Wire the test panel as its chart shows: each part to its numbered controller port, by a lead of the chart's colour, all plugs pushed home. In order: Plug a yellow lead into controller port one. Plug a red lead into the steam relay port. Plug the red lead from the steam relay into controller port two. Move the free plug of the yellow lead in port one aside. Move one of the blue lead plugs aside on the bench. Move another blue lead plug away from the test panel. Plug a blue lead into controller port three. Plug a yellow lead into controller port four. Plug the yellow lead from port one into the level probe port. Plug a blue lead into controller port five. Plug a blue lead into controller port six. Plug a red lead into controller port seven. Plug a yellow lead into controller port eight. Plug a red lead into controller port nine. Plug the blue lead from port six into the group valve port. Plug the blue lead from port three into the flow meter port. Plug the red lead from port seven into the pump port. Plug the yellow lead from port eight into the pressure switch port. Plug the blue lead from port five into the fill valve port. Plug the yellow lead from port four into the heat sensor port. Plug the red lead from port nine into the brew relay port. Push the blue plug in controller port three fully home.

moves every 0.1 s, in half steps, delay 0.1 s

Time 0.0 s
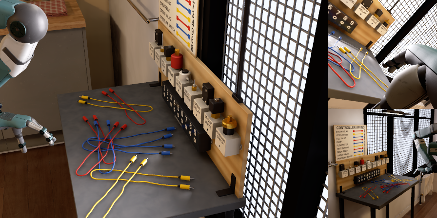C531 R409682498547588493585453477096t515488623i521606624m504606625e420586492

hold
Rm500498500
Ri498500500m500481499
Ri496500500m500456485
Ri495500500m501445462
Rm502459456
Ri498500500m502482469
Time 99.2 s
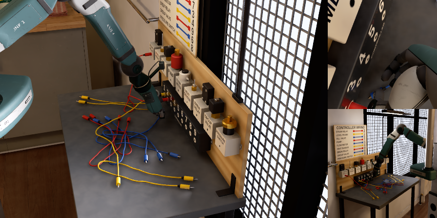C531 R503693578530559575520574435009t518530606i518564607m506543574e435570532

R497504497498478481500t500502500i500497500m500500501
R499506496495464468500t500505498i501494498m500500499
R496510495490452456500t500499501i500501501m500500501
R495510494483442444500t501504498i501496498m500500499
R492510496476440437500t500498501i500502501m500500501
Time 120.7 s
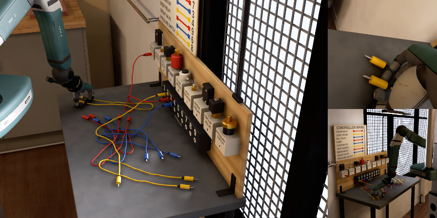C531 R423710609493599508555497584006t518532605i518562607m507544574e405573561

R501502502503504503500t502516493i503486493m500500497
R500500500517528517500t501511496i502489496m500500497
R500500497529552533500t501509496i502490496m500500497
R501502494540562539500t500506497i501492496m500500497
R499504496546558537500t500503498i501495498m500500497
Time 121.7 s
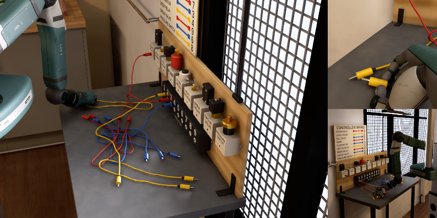C531 R422710611477575562592496539002t518535604i518560607m507544564e409585566

Rt500497502i500501500m500500503
R500504500t499500502i500498500m500500504
Rt499502501i500495499m500500501
Rt500504499m500500499
Rt500508497i501491496
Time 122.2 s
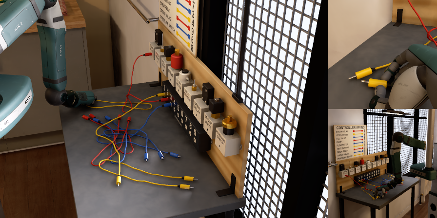C531 R422709611477574563592496538001t518535605i518560607m507544567e409586566

Rt501514493i503486492
Rt501517491i503484491m500501498
Rt501517491i503484491
Rm500501498
Rt501517490i503483490
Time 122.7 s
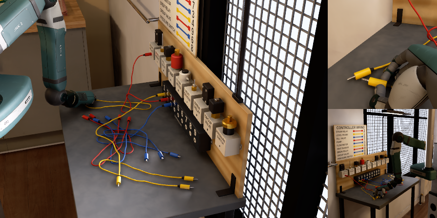C531 R422710611477574563592496538000t519536605i519559607m507545564e409586566

R501502502
R501498502
R500490500
R500482500
R500474500
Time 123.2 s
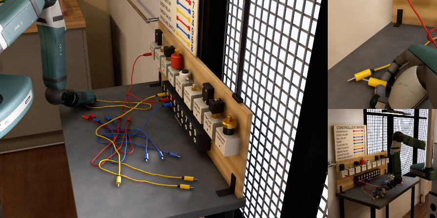C531 R422708611477574563592496538000t519536606i518558607m507545563e409585566

R500472500
R500474500
hold
hold
R500500500
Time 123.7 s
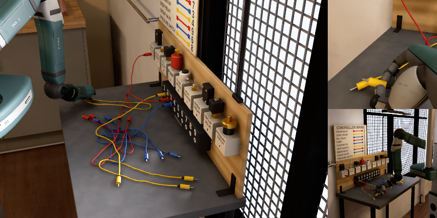C531 R422703611477574563592496538000t519536606i518558607m507545563e408579563

hold
hold
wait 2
R507480489500504503500
R514460476499510506500
R526444453500518513500
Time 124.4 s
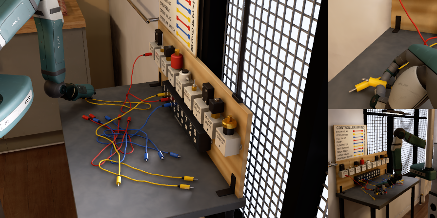C531 R423701610477574563593498537000t519536606i518558607m507545563e408578562

R536442434501526517500
R550442423501536523500
R561448416503542526500
R574458416504548530500
R582468420505552532500
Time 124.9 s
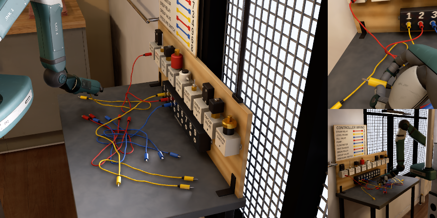C531 R435687593483569570598515509000t519536606i518558607m507545563e411562548

R587476426507554533500
R589482429508556532500
R592486430508556532500
R595490433508556532500
R598500440508558532500
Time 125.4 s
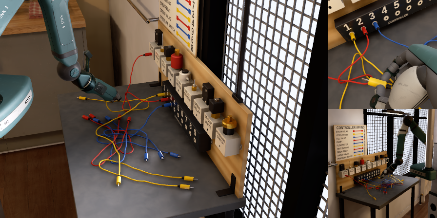C531 R457681576500562578584543466000t519536606i518558607m507545563e415553532

R602512450511558532500
R603526465511558532500
R603536478511556532500
R601542487511552530500
R596544491509546526500
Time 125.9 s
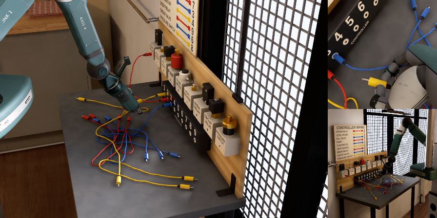C531 R482686568522557579543567439000t519536606i518558607m507545563e424556526

R586540497505536519500
R575532503503524513500
R559524506502512506500
R543516506
R524508501500502500500
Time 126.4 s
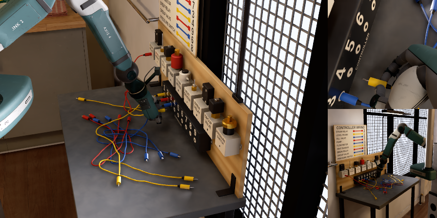C531 R501695570533558575519573435000t519536606i518558607m507545563e435568528

hold
hold
hold
R501498502502502499500
R504498505504506499500
